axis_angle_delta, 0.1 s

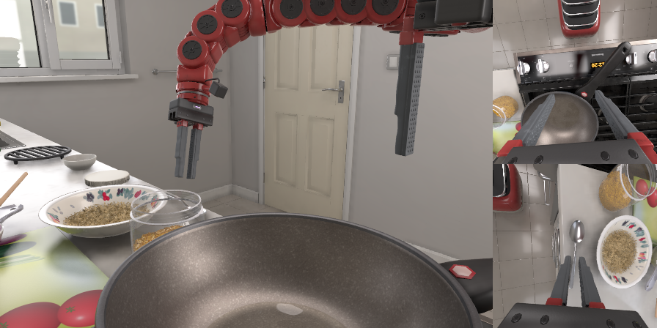R 542 -593 978, 32 21 -92, 95 -12 30, 15. L 585 -105 1107, 0 0 -100, 0 100 0, 80. Camera 925 -1 1176, -65 -71 -26, -73 68 -1

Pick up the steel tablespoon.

right position: 0.6 0.4 -1.8; rotation: 1.00 -0.08 -0.02 0.5
left position: 0.0 0.0 0.0
